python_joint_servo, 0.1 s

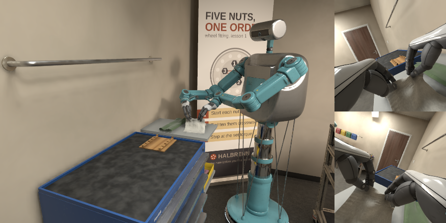R joints 42 14 -23 60 82 -69 -45, 535 -72 1032, -15 50 -85, 56 75 34, 0, tips 15 45 123, 21 56 126, 4 55 124. L joints 51 -7 -86 79 -11 -111 129, 479 -31 1031, 52 -1 -85, -57 -75 -34, 0, tips 17 -42 123, 21 -56 125, 4 -55 125. Torso joints 469. Base. Camera 1006 1283 1439, -22 -94 -24, -97 23 -1
right.servo_j([0.732, 0.244, -0.406, 1.053, 1.438, -1.208, -0.792])
right.gripper.move(0.000)
right.move_thumb(0.015, 0.045, 0.123)
right.move_index(0.021, 0.056, 0.126)
right.move_middle(0.004, 0.055, 0.124)
left.servo_j([0.883, -0.115, -1.494, 1.373, -0.196, -1.935, 2.243])
left.gripper.move(0.000)
left.move_thumb(0.017, -0.042, 0.123)
left.move_index(0.021, -0.056, 0.125)
left.move_middle(0.004, -0.055, 0.125)
torso.move(0.469)
base.move(0.000, 0.000, 0.000)

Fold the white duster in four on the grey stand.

right.servo_j([0.738, 0.247, -0.405, 1.061, 1.438, -1.215, -0.780])
right.move_thumb(0.016, 0.052, 0.120)
right.move_index(0.020, 0.047, 0.122)
right.move_middle(0.004, 0.052, 0.123)
left.servo_j([0.903, -0.113, -1.502, 1.387, -0.173, -1.951, 2.247])
left.move_thumb(0.017, -0.049, 0.120)
left.move_index(0.021, -0.048, 0.122)
left.move_middle(0.004, -0.051, 0.123)
